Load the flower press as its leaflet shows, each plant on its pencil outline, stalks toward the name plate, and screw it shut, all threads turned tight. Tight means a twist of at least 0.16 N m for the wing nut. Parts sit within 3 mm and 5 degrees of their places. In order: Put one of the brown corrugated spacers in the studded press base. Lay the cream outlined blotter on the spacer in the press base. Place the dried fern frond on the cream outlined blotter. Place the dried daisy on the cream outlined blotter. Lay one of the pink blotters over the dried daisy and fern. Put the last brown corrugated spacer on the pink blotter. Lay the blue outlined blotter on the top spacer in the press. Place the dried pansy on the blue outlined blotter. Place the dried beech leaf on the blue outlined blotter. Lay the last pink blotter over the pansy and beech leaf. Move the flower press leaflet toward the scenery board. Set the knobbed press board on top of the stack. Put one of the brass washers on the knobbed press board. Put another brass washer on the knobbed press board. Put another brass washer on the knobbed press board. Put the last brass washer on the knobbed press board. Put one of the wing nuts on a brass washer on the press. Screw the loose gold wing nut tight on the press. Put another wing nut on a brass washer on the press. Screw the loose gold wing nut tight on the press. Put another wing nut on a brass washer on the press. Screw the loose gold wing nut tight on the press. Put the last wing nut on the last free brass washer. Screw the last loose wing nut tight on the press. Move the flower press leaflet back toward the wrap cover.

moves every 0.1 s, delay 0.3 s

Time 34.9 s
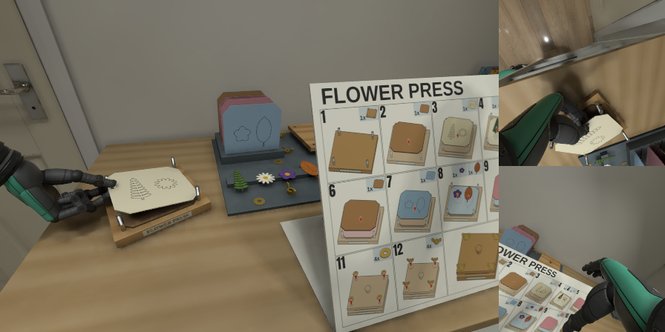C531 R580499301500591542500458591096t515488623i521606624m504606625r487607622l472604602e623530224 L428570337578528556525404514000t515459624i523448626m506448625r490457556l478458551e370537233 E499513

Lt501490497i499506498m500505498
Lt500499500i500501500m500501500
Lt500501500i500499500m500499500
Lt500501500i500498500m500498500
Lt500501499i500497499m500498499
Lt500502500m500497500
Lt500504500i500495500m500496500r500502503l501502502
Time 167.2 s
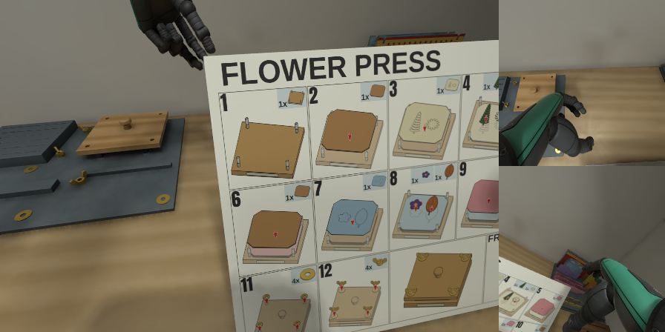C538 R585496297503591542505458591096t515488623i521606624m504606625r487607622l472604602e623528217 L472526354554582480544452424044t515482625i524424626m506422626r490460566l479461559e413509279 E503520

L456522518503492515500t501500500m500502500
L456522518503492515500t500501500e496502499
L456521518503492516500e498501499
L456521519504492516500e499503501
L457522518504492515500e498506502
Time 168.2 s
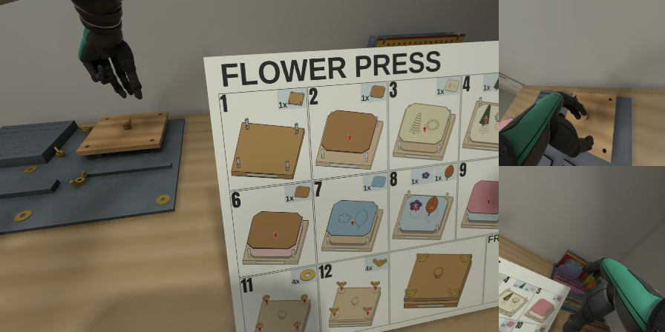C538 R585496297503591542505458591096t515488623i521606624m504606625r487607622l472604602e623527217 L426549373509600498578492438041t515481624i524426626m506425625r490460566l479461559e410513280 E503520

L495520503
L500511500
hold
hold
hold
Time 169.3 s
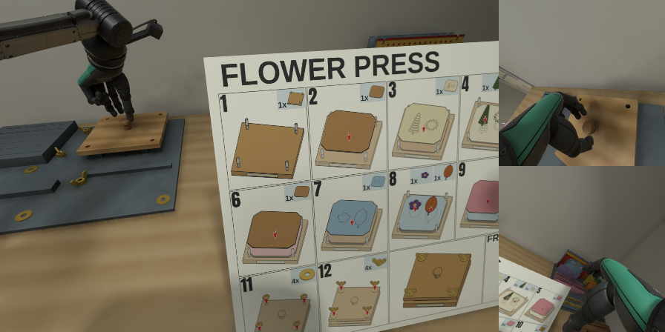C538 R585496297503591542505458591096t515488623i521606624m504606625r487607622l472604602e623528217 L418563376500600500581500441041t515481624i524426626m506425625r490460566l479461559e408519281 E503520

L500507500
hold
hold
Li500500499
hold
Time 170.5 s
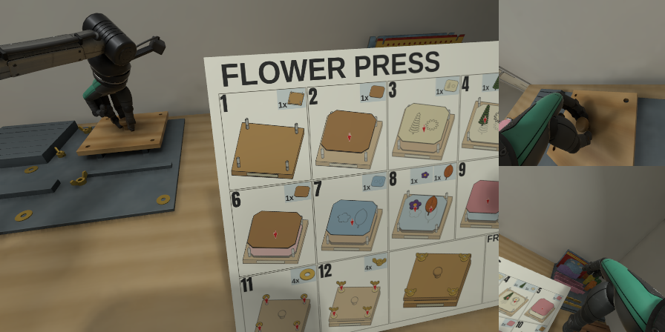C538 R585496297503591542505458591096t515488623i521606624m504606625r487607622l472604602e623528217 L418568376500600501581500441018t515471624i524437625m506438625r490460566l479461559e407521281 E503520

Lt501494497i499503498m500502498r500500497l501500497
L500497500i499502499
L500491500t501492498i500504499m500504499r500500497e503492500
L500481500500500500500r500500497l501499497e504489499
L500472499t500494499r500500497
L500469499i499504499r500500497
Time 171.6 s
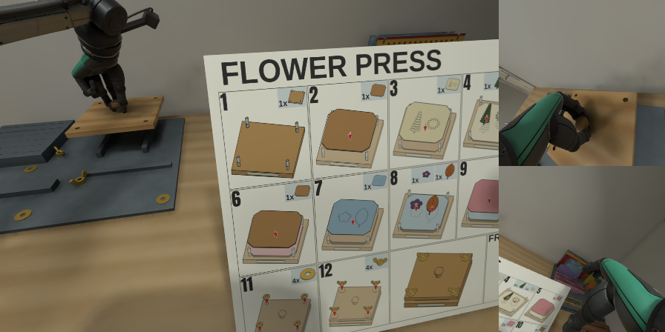C538 R585496297503591542505458591096t515488623i521606624m504606625r487607622l472604602e623527217 L418555376500600500581500441013t515468624i524439625m506441625r491460559l479460553e409516280 E503520

hold
Lr499499499l500499499 E509498
E533492
E566484
Lr500498499 E597476
E615472
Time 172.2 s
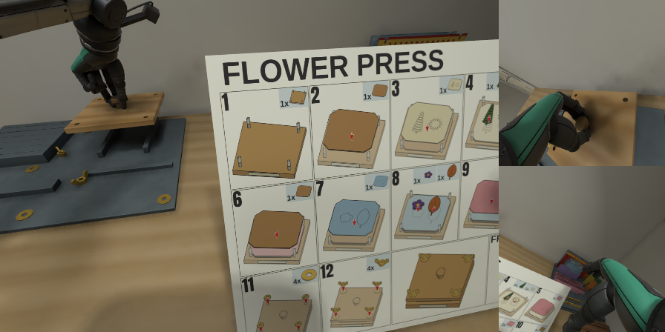C538 R587496294504591542508458590096t515488623i521606624m504606625r487607622l472604602e622527214 L422554378500600500579500439013t515468624i524439625m506441625r490459557l478459551e411516283 E505520

E612472
E589478
hold
hold
hold
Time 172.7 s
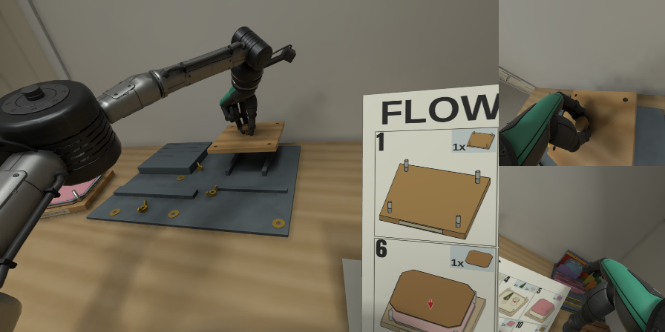C527 R608500243523591535549458576096t515488623i521606624m504606625r487607622l472604602e602531155 L502558394500600500541500409013t515468624i524439625m506441625r490457556l478459551e448519315 E534512

hold
hold
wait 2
L486498500500499500500m500504498
L471497501500498500500
L452496503500496500500
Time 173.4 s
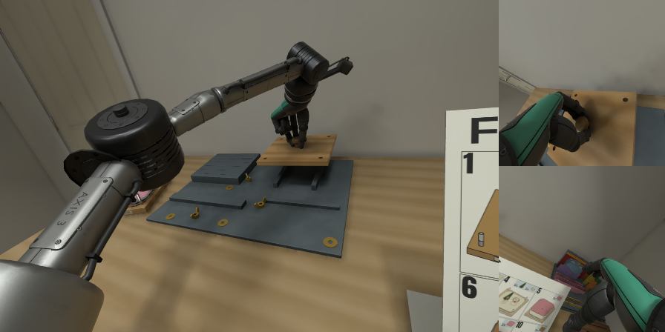C525 R609501233526591533556458571096t515488623i521606624m504606625r487607622l472604602e595532146 L517559392500600500533500406013t515468624i524439625m506441625r490457556l478459551e456520319 E539511

L442496504500495500500e453499499
L434496505500495500500e448500496
L432496504500495500500
L431496504500495500500
L431497504500494500500
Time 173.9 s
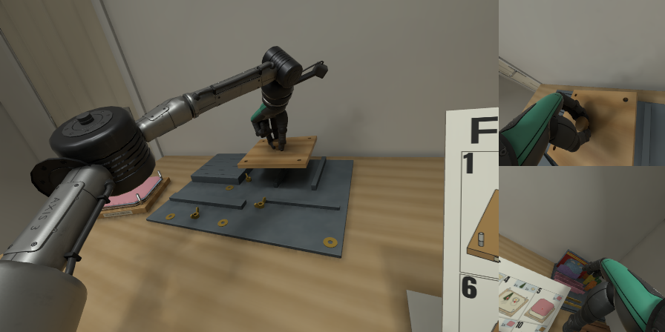C525 R609501233526591533556458571096t515488623i521606624m504606625r487607622l472604602e595532146 L498558394500600500538500408013t515468624i524439625m506441625r490457556l478459551e436520319 E539511

L431496505500494501500
L430496505500494501500
L430496505500495501500e465510484
L430496504500495500500
L431496504501495500500
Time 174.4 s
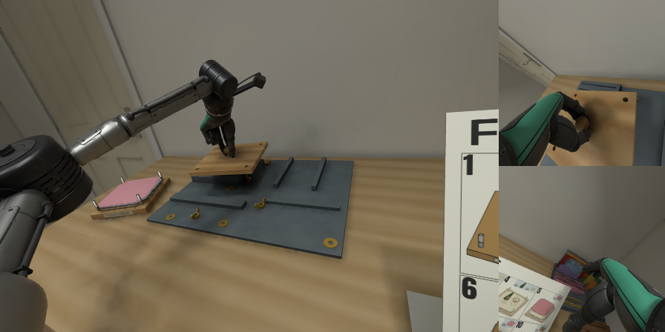C525 R609501233526591533556458571096t515488623i521606624m504606625r487607622l472604602e595532146 L464557396500600501547501412013t515468624i524440625m506441625r490457556l478459551e413526314 E539511

L431496505501494500500
L431496505500494501500
L431496504500494501500
L431496504500495501500
L431497504501495501500
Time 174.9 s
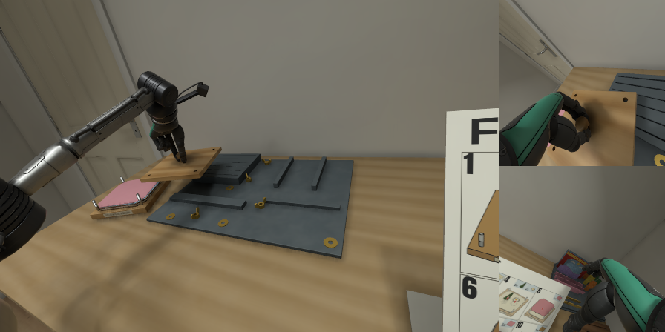C525 R609501233526591533556458571096t515488623i521606624m504606625r487607622l472604602e595532146 L429556399500600501555501416013t515468624i524440625m506441625r490457556l478459551e399533306 E539511

L435497504501495501500
L441497504501495500500
L449501504500496500500
L457507503501496501500
L474515502
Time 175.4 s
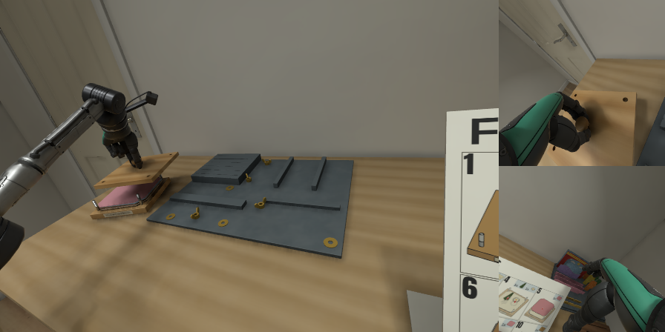C525 R609501233526591533556458571096t515488623i521606624m504606625r487607622l472604602e595532146 L395555401499600501562501421013t515468624i524440625m506441625r490457556l478459551e394536302 E539511

L489518501501499501500
L499513500500500500500
hold
L502499500
hold
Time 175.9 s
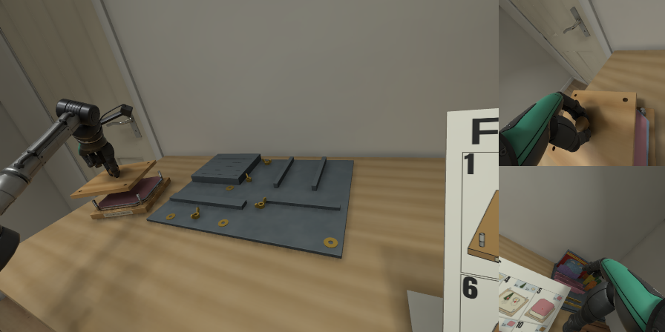C525 R609501233526591533556458571096t515488623i521606624m504606625r487607622l472604602e595532146 L380562402499600501565502424013t515468624i524440625m506441625r490457556l478459551e393538301 E539511

hold
hold
L508499498
L515500496500501499500
L516501496
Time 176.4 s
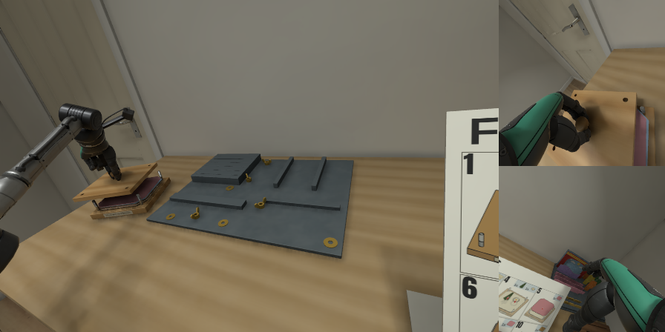C525 R609501233526591533556458571096t515488623i521606624m504606625r487607622l472604602e595532146 L380562403499600501565502424013t515468624i524440625m506441625r490457556l478459551e393538301 E539511

L511500497
L506501498
L503501499
L501503499
L500505500
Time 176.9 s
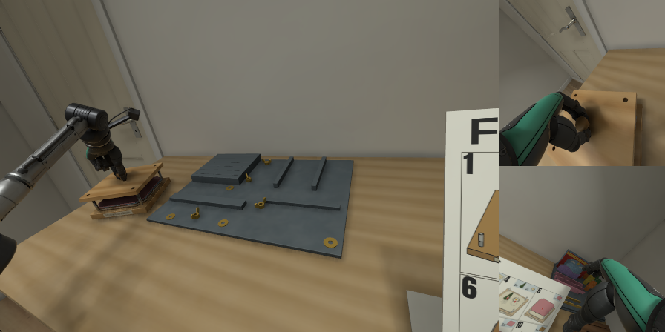C525 R609501233526591533556458571096t515488623i521606624m504606625r487607622l472604602e595532146 L386563401500600501564501424013t515468624i524440625m506441625r490457556l478459551e392539300 E539511

L500506500
L500506500
hold
hold
hold
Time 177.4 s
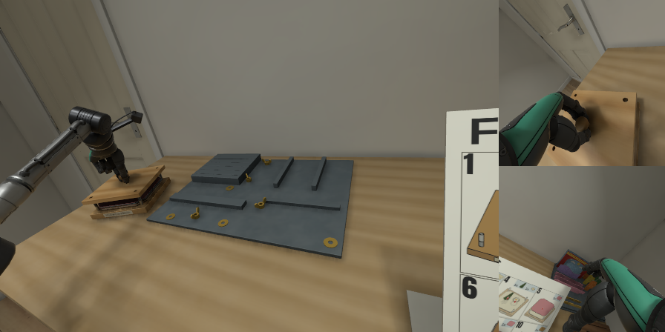C525 R609501233526591533556458571096t515488623i521606624m504606625r487607622l472604602e595532146 L386566401500600501564501424013t515468624i524440625m506441625r490457556l478459551e392540300 E539511

L500502499
L500506499
L500509499
L500508500
L500505500
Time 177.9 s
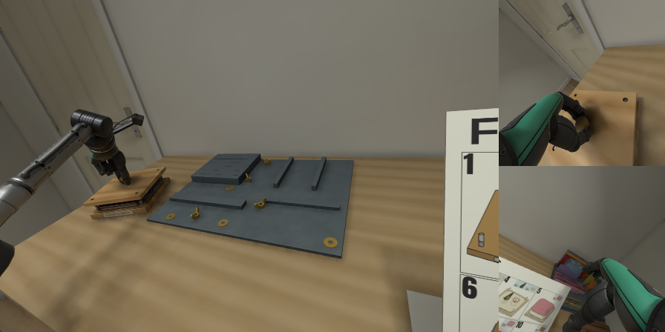C525 R609501233526591533556458571096t515488623i521606624m504606625r487607622l472604602e595532146 L386568401500600501564501424013t515468624i524440625m506441625r490457556l478459551e391541299 E539511

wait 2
Lt500497500i500502500m500502499
L500500500t500501500i500501500m500501500
Li500499500m500499500
Lt500502500i500498500m500498500
Lt500502500i500497500m500497500
Lt500504500i500497500m500497500
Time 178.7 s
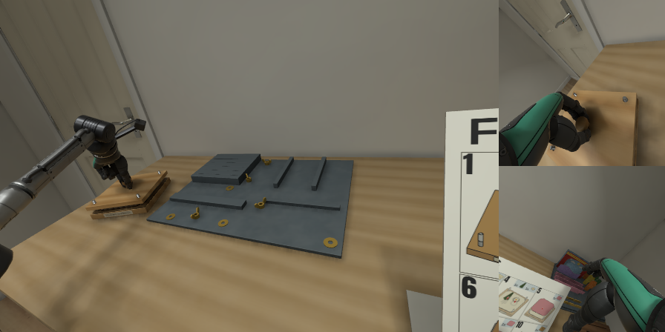C525 R609501233526591533556458571096t515488623i521606624m504606625r487607622l472604602e595532146 L386570402500600501564501424015t515469624i524438626m506440625r490457556l478459551e391541299 E539511

Lt500511500i500491500m500490500r500501504l500500502
Lt500512500l500501503
Lt500512501r500502507l501502506
Lt500508501l500501504
L500493499m500499501r500500503
L500482499m500499500r500500502l500500502
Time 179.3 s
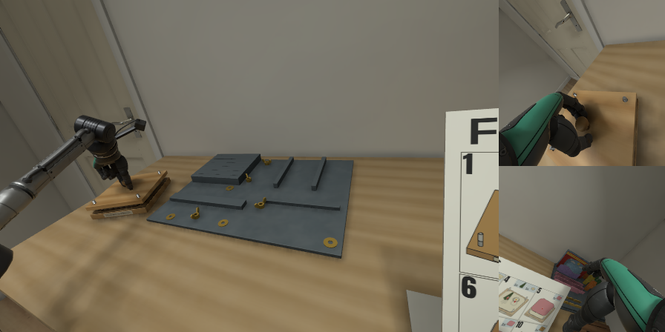C525 R609501233526591533556458571096t515488623i521606624m504606625r487607622l472604602e595532146 L386570401500600501564501424036t515480624i524429626m506430625r490459560l478460554e391541299 E539511

L500473500t500498500m500499500r500500502
L500472500t500494500
L500479500r500500502l500500502
L500489500r500501501
hold
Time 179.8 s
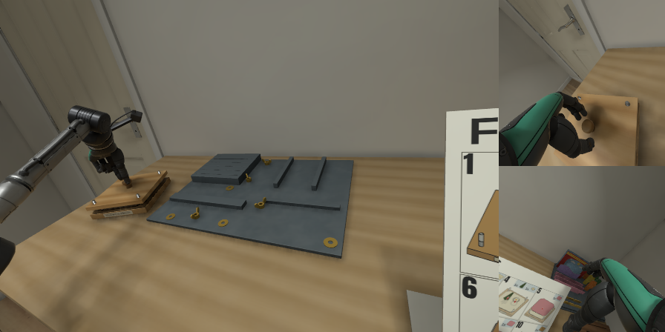C525 R609501233526591533556458571096t515488623i521606624m504606625r487607622l472604602e595532146 L386562401500600501564501423039t515483625i524428626m506428625r490459565l478460558e392539301 E539511

hold
Ll501501500
B496505500
B489514500
B480524500
B475531500
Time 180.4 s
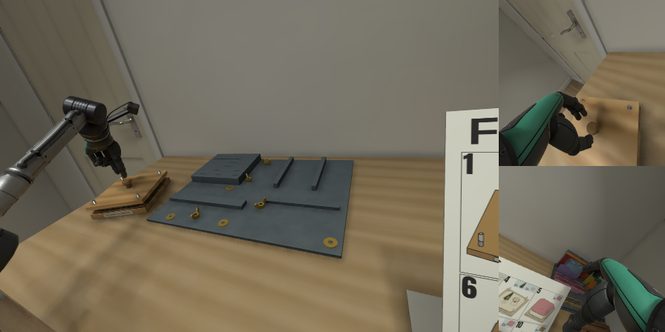C525 R609501233526591533556458571096t515488623i521606624m504606625r487607622l472604602e595532146 L386559401500600501564501424036t515479625i524428626m506428625r490460566l479461559e392538301 E539511

B472535500
B472535500
B475530500
B481523500
B489513500
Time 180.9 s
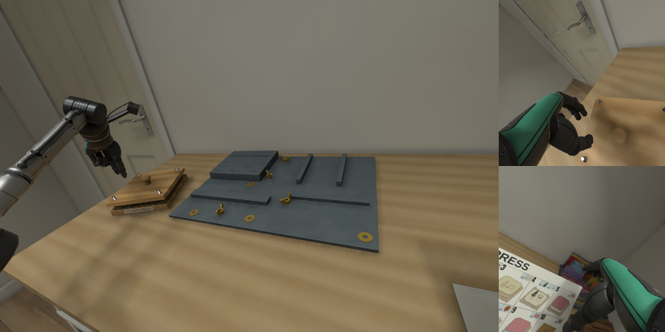C525 R609501233526591533556458571096t515488623i521606624m504606625r487607622l472604602e596532146 L386560401500600501564501424036t515479625i524428626m506428625r490460566l479461559e393538301 E539511

hold
hold
hold
hold
hold
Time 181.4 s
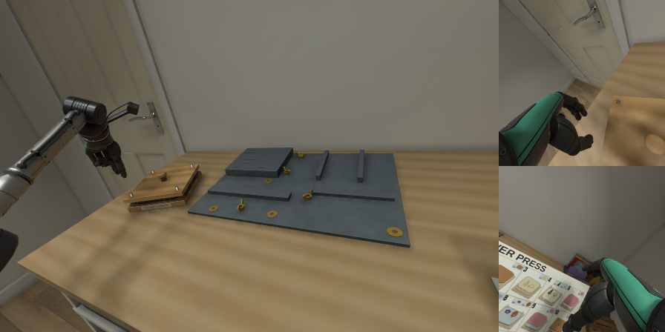C525 R609501233526591533556458571096t515488623i521606624m504606625r487607622l472604602e595532146 L386559401500600501564501424036t515479625i524428626m506428625r490460566l479461559e393538301 E539511

hold
hold
hold
Lt500501500i500498500m500501500
Lt500508501i498489502m499510494
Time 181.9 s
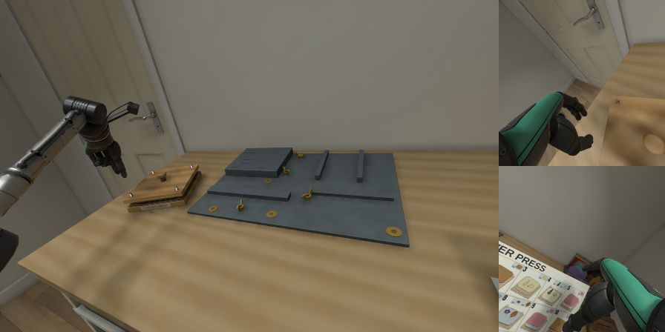C525 R609501233526591533556458571096t515488623i521606624m504606625r487607622l472604602e595532146 L386559401500600501564501424036t515479625i524428626m506428625r490460566l479461559e393538301 E539511

Lt500521501i496477501m499525476
Lt500529499i494474499m500527462
Lt500526497i494477496m501516461
Li495487497m501503475
Lm500501489
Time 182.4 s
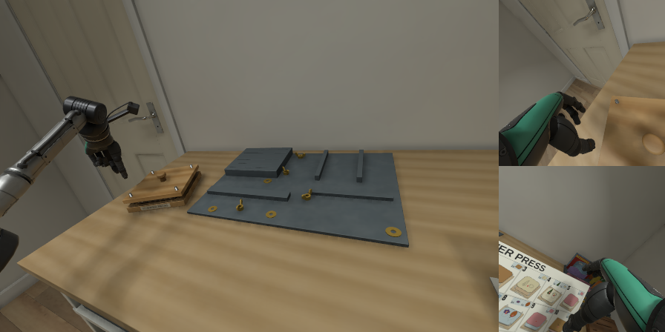C525 R609501233526591533556458571096t515488623i521606624m504606625r487607622l472604602e595532146 L386559401500600501564501424052t515497626i520407627m505452603r490460566l479461559e393538301 E539511

Lm500501494
Lt500498501
L507500496500502500500t500489502i499506502
L519501491500504500500t500484501i499511502
L534502484500508500500t500486499i499511501
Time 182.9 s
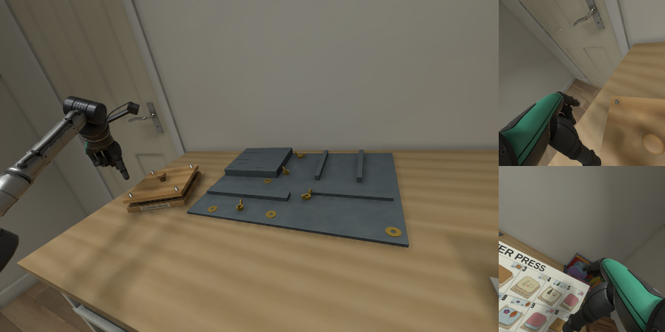C525 R609501233526591533556458571096t515488623i521606624m504606625r487607622l472604602e595532146 L386559401500600501564501424072t515512623i516394624m506457575r490460566l479461559e393538301 E539511

L546502478500511500500t500490494i500511498
L554503473500513500500t500491488i500510492
L559504471499513500500t501490484i501512485
L561504471499514500500t501491487i501511484
L562504471499515499500t501489492i501510489
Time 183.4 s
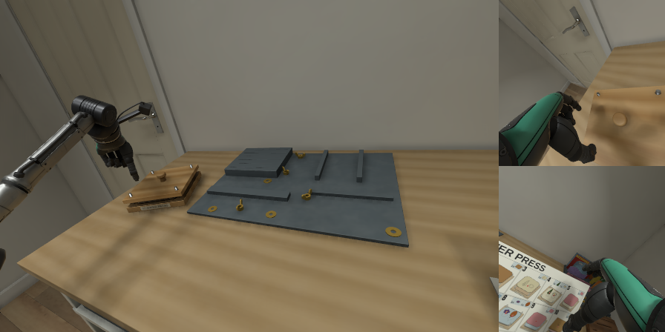C525 R609501233526591533556458571096t515488623i521606624m504606625r487607622l472604602e595532146 L404560393500600502553502415043t515492619i515412623m506457575r490460566l479461559e388542296 E539511

L562504471499515499500t500496498i501509496
L562504471499514499500t500495499i500504499
L562504471499514500500i500503500
L562504471499515500500
L563504471499515500500t500501500i500502500m500500499
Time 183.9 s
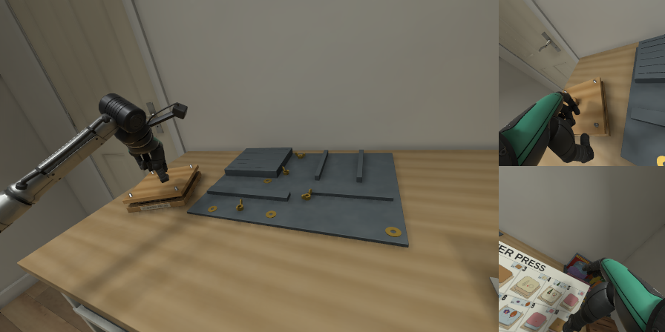C525 R609501233526591533556458571096t515488623i521606624m504606625r487607622l472604602e595532146 L434562379500600502531502405023t516480607i517428608m506457575r490460566l479461559e387543295 E539511

L562504471499515500500t500499500i501505499m500500497r500499498l500499498
L562504471499515499500t501500500i500501500m501500500r500499500l500499500
L561504471499514499500t500498500i500502500m501500500e519487519
Re499500501 L562504471499514499500i499498500m500500502l500500501e523484520
L561504471499514500500i500498500r500500501e527481520
